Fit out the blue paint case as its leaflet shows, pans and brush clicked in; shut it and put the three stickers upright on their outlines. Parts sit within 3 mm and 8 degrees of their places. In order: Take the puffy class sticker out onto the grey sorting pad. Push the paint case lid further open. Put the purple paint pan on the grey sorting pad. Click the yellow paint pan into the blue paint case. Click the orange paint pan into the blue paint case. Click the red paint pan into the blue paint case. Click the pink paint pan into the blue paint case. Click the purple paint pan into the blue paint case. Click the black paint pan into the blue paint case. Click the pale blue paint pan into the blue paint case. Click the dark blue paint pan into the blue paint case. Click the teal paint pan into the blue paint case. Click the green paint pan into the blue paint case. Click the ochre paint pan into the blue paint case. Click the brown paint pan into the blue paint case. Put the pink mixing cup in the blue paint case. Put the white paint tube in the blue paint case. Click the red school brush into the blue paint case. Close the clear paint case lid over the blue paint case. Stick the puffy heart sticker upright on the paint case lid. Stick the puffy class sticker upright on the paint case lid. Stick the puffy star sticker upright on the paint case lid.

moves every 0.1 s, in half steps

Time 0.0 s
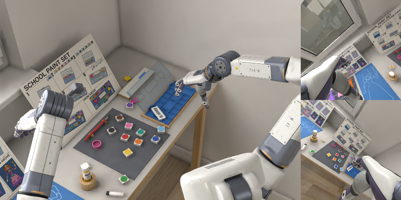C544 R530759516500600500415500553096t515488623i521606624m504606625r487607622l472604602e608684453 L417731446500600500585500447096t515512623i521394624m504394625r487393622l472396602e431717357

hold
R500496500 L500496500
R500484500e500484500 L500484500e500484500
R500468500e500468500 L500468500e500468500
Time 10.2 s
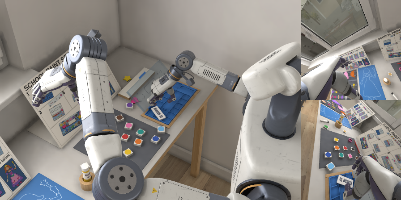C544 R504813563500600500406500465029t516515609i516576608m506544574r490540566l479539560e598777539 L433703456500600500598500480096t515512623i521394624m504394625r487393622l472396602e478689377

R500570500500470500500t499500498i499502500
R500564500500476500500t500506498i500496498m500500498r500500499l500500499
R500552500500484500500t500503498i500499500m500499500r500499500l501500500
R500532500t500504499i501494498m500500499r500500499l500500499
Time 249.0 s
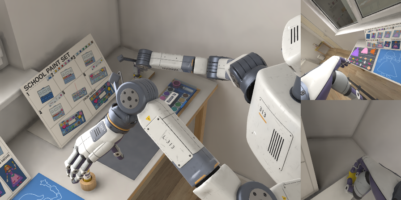C544 R475826624483599499494500600008t518530607i518562608m506544567r490542559l479540554e563769571 L463703402500600500593500538096t515512623i521394624m504394625r487393622l472396602e544688361

R553496480500462500500i501495498l500501499
R553496482500462500500m500501499
R553496482500462500500
R553496482498462500500t500501499i501496498l500499500e577472508
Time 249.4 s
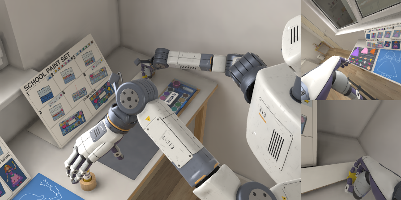C544 R486825619484599495466499594008t518530607i518562608m506544566r490542559l478541553e581767573 L463703402500600500593500538096t515512623i521394624m504394625r487393622l472396602e543688361

R553496480498462500500m500500501r500500501l500499501e574466509
R553496480498462500500e567476498
R553496480500462500500m500499502e564494484
R553496482500460500500e558504475
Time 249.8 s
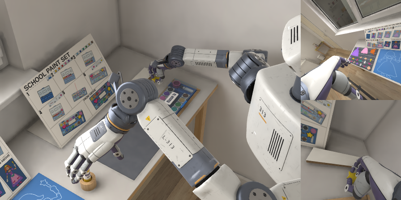C544 R498824615486599490441500581008t518530607i518562608m506544567r490542559l478540554e596762572 L463703402500600500593500538096t515512623i521394624m504394625r487393622l472396602e543688361

R551496483498462500500e552506474
R553496482498462500500e547506473
R553496480500460500500e543508472
R553496480500460500500e536512470
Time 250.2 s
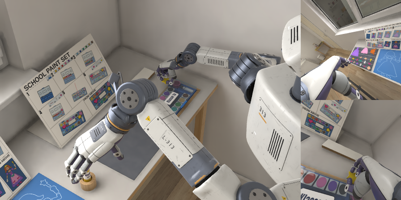C544 R509823611489599486421500561008t518530607i518562608m506543568r490542559l478540554e607764566 L463703402500600500593500538096t515512623i521394624m504394625r487393622l472396602e543688361

R553496480500460500500e530518467
R551498481500462500500e523522466
R549498481500464500500t500502498e518520471
R546502484500466500500m500501499e517508482
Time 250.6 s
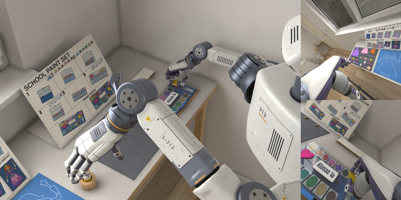C544 R520823606493599484407500537008t518530607i518562608m506543568r490542559l478540554e612768559 L463703402500600500593500538096t515512623i521394624m504394625r487393622l472396602e543688361

R532512489500474500500t499503498i500495498m500501498r500500499l501500499
R521522493498484498500
R509516496498492498500t499501499i500497499
Rm500500501r500500501l500500501
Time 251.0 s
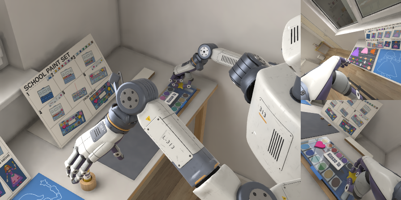C544 R526826605496598483403500524008t518530607i518562608m506544566r490542559l479540553e614768558 L463703402500600500593500538096t515512623i521394624m504394625r487393622l472396602e543688361

hold
Rt500501499
R500502500
R500506498500502500500
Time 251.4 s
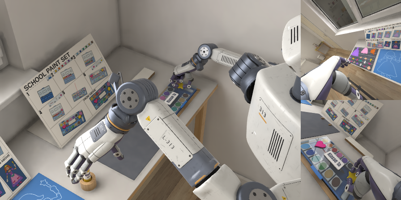C544 R526826605496598483403500524008t518530606i518562608m506544567r490542560l479540554e613768558 L463703402500600500593500538096t515512623i521394624m504394625r487393622l472396602e543688361

R500510498502504500500
R500508498
R500506500
hold
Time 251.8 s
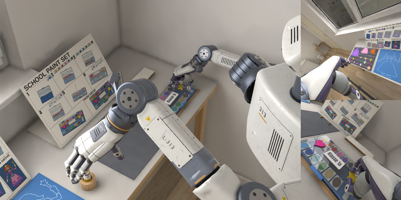C544 R525827604496599484403500525008t518530606i518562608m506544567r490542560l479540554e614769557 L463703402500600500593500538096t515512623i521394624m504394625r487393622l472396602e544688361

hold
Ri501496498m500499501l500500501
hold
Ri501497498
Rt500501500i500499500m500501499l500500499
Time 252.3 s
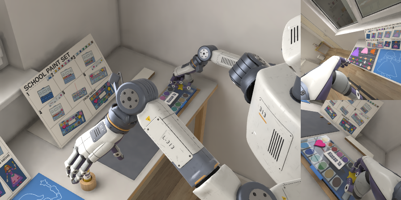C544 R525827604496599484403500525008t518530606i518562608m506544568r490542560l478540555e614769557 L463703402500600500593500538096t515512623i521394624m504394625r487393622l472396602e543688361

Rt500499500i500501500
Rt499496500i499503500
R500502500t499494500i499505500
Rt499493500i498511499m500499503r500500502l501499502
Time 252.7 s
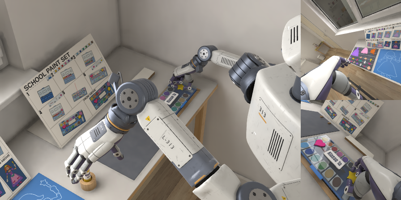C544 R525828604496599484403500525015t517525606i517566608m506545567r490542560l478540554e614769557 L463703402500600500593500538096t515512623i521394624m504394625r487393622l472396602e543688361

Ri499508499m500499505r500498503l501498503
Rm500500505r500498503
Rm500500504r500499503l500500502
Ri500499500l500500502
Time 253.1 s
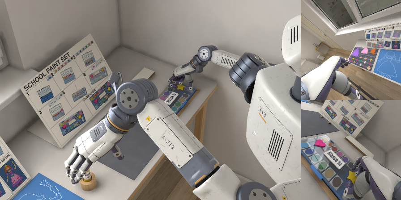C544 R525828604496599484403500525021t517522606i517573607m506544573r490540564l479539557e614769557 L463703402500600500593500538096t515512623i521394624m504394625r487393622l472396602e544688361

Rr500500502
Rm500500501l500500502
Rr500500501
hold
R500498500498498500500
R502498498498496500500
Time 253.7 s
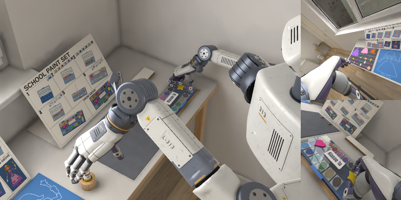C544 R525827604496598483403500524021t517522606i517572607m506544574r490540566l478539560e613769557 L463703402500600500593500538096t515512623i521394624m504394625r487393622l472396602e544688361

R502502500
R500506500
hold
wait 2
Rt500505500i500495500
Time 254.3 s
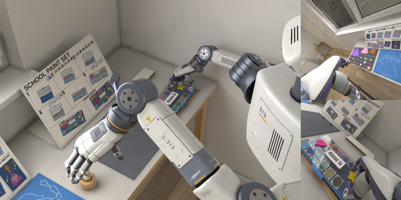C544 R526828604496598483403500523021t517522606i517572607m506544574r490540566l478539560e613769557 L463703402500600500593500538096t515512623i521394624m504394625r487393622l472396602e543688361

hold
hold
Ri500495500
hold
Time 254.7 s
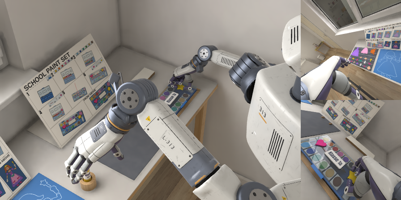C544 R526828604496598483403500523013t517526606i517566607m506544574r490540566l478539560e613769557 L463703402500600500593500538096t515512623i521394624m504394625r487393622l472396602e543688361

Rt501502500i501495500
Rt501503500i500501500
Rt501504500
Rt500501500i500498499
Rt500501499i501494498m500500497r500501498l501501498
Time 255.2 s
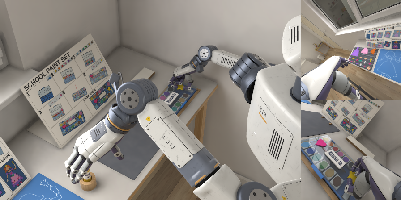C544 R526828604496598483403500523010t518529606i518566607m506544574r490540566l478539560e613769557 L463703402500600500593500538096t515512623i521394624m504394625r487393622l472396602e543688361

Rr500500497
R500498500t500502499i501495499m500500497l501500497
R500496500t500503499i501495498m500500497r500500497l500500497
R500494500i501494498m500500497r500500497
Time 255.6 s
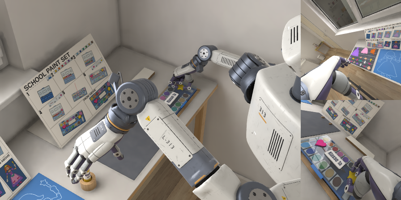C544 R526828604496598483403500523010t518529606i518564608m507544570r490540562l479539556e613769557 L463703402500600500593500538096t515512623i521394624m504394625r487393622l472396602e543688361

Rt500504499m500500497r500500497l500500498
Rm500500497r500500497l501501498
R502500502
Rt500504498m500500497r500501498l500501498
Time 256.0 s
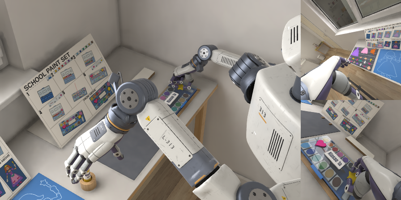C544 R526827604496598483403500523009t518529607i518563608m507544567r491540559l479540554e613769557 L463703402500600500593500538096t515512623i521394624m504394625r487393622l472396602e544688361

R500502502
R500502500
Rm500501498r499501499l500501499
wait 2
Rt500502499i500498499
Rt500499500i500500501m500499501r501500500l500499500
Rt500497500i500502500
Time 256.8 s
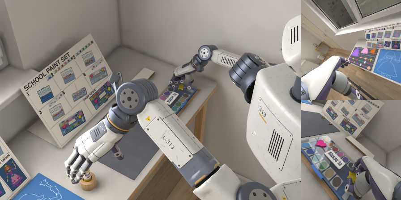C544 R526827604496598483403500523009t518530606i518563608m507544563r490541557l478541552e613769557 L463703402500600500593500538096t515512623i521394624m504394625r487393622l472396602e543688361

Rt500495501i500505500
Rt499493500i499509500m500500503r500499502l500500502
Rm500500506l501498503
Ri499504500m500500506r499499505l501499505
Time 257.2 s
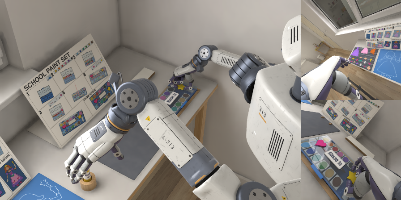C544 R526827604496598483403500523019t517523606i517571608m507544567r491541559l478540554e613769557 L463703402500600500593500538096t515512623i521394624m504394625r487393622l472396602e543688361

Rm500500506l500500503
Rm500500504l500500503
Rm500500503r500500502
Rr500500502l501499502
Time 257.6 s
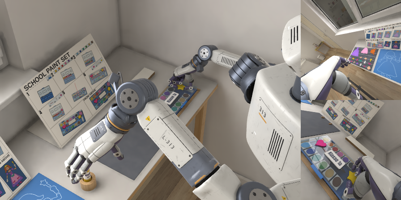C544 R526827604496598483403500523021t517522606i517572608m507544574r490540564l479539558e613769557 L463703402500600500593500538096t515512623i521394624m504394625r487393622l472396602e544688361

Rr500500502l500500502
Rr500500502
R500498500505500497500r500500502l500500501
R498494498512500491500e506498499
R497490497520500487500m500500501e502506491
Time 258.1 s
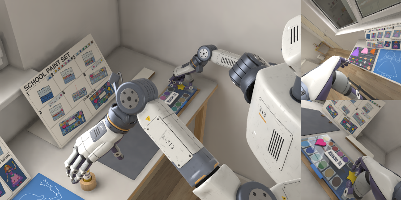C544 R526827604499599487403502523021t517522606i517572608m507544574r490540566l479539560e614769557 L463703402500600500593500538096t515512623i521394624m504394625r487393622l472396602e543689361

R497490495521500485500e500508492
R512488499514498481500e498504498
R536488506502498473500e495496507
R541492509496500474500e497490513
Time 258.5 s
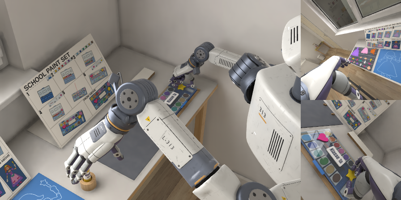C544 R530824605514599497404514523021t517522606i517572608m507544575r490540566l479539560e614769557 L463703402500600500593500538096t515512623i521394624m504394625r487393622l472396602e544688361

R524502505497500484500
R506508501
R500510498
R498508498
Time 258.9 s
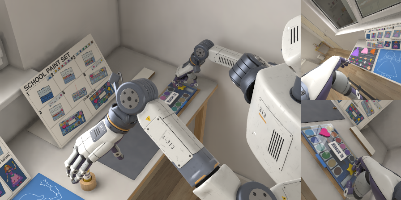C544 R533825605520598495405521523020t517522606i517571607m507544575r490540566l479539560e613769558 L463703402500600500593500538096t515512623i521394624m504394625r487393622l472396602e544689361

hold
hold
R502476498500500500500t500496500i499508501e503500495
R507446494500500502500t499489509i498521515e505508487
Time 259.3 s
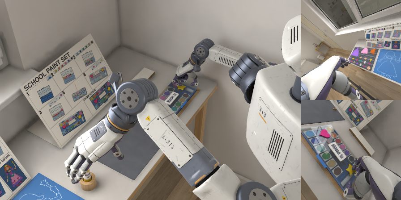C544 R533822605520598496405520523025t517519607i516576609m507544575r490540566l479539560e613769557 L463703402500600500593500538096t515512623i521394624m504394625r487393622l472396602e544688361

R518420490502500508500t498485516i498519517e521506475
R533408481503500514500t498487514i499509511e528516461
R545404474504500518500i500499503e540512450
R549412471504500520500
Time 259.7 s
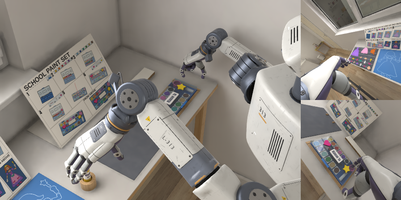C544 R540803601509600499403509524047t515505623i515590624m507544575r490540566l479539560e619771549 L463703402500600500593500538096t515512623i521394624m504394625r487393622l472396602e544689361

R544426476504500518500e537500455
R535442480501500516500e513516458
R520466487e500518473
Re496508493
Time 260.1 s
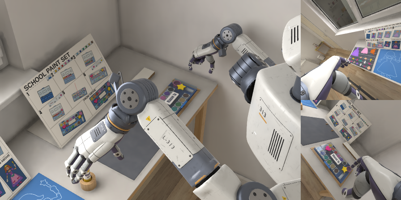C544 R546792597500600500403500524047t515505623i515589624m507544575r490540566l479539560e624773541 L463703402500600500593500538096t515512623i521394624m504394625r487393622l472396602e543688361

hold
hold
R500500500
hold
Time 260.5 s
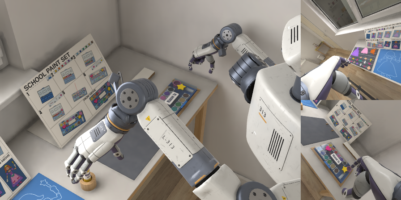C544 R546793597500600500403500524047t515504623i515589624m507544575r490540566l479539560e624773541 L463703402500600500593500538096t515512623i521394624m504394625r487393622l472396602e543688361

hold
hold
hold
hold
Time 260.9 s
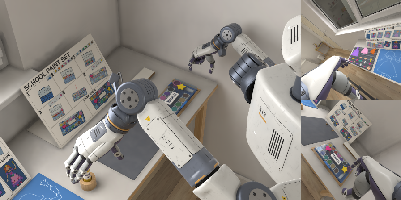C544 R546793597500600500403500524047t515504623i515589624m507544575r490540566l479539560e624773541 L463703402500600500593500538096t515512623i521394624m504394625r487393622l472396602e543688361

done
